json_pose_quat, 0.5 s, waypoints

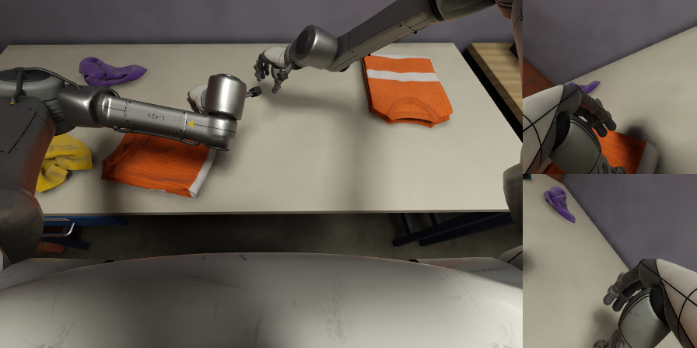R 720 -20 934, 14 12 -98, 76 63 18, 48, tips 13 19 134, 25 83 135, 6 83 135, -12 84 131. L 581 149 931, 14 11 -98, -76 -62 -18, 50, tips 13 -18 134, 24 -84 135, 6 -84 135, -11 -85 132. Base. Head 0 62. Camera 122 1 1430, 46 0 -89, 0 -100 0
{"right": {"position": [0.720, -0.020, 0.934], "rotation": [0.038, 0.424, 0.901, 0.082], "gripper": 0.048, "thumb": [0.013, 0.019, 0.134], "index": [0.025, 0.083, 0.135], "middle": [0.006, 0.083, 0.135], "ring": [-0.012, 0.084, 0.131]}, "left": {"position": [0.581, 0.149, 0.931], "rotation": [0.080, -0.900, 0.427, -0.038], "gripper": 0.050, "thumb": [0.013, -0.018, 0.134], "index": [0.024, -0.084, 0.135], "middle": [0.006, -0.084, 0.135], "ring": [-0.011, -0.085, 0.132]}, "base": [0.000, 0.000, 0.000], "head": [-0.002, 1.083]}

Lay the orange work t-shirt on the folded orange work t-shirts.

{"right": {"position": [0.719, -0.021, 0.934], "thumb": [0.014, 0.019, 0.134], "middle": [0.006, 0.082, 0.135], "ring": [-0.012, 0.083, 0.131]}, "left": {"position": [0.581, 0.149, 0.932], "rotation": [0.079, -0.900, 0.427, -0.039], "ring": [-0.011, -0.085, 0.131]}, "base": [-0.013, -0.068, 0.156]}
